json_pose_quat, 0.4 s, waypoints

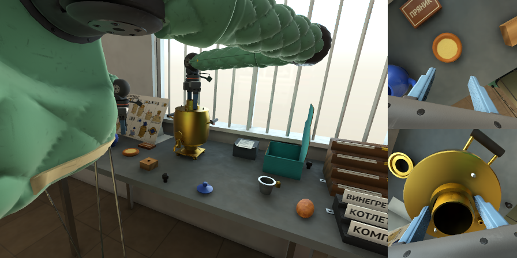R 743 -30 271, 0 0 -100, -71 -71 0, 78. L 553 256 141, 0 -1 -100, -77 -64 1, 59. Base. Camera -143 -465 437, 87 41 -28, 44 -90 3
{"right": {"position": [0.743, -0.030, 0.271], "rotation": [0.001, 0.924, -0.382, 0.002], "gripper": 0.078}, "left": {"position": [0.553, 0.256, 0.141], "rotation": [0.004, 0.906, -0.423, 0.001], "gripper": 0.059}, "base": [0.000, 0.000, 0.000]}

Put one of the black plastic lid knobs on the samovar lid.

{"right": {"position": [0.743, -0.030, 0.270], "gripper": 0.090}}
